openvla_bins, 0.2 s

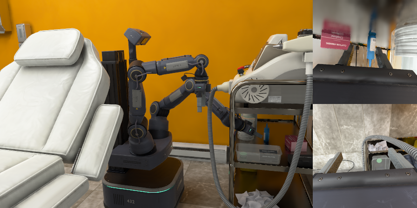R 224 14 1334, 5 98 21, 31 -22 93, 110. L 586 179 1576, 83 42 37, -32 -19 93, 52. Camera 1050, -5 -98 -21

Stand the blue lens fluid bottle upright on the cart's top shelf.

128 128 128 128 128 128 255 131 128 130 128 123 127 120
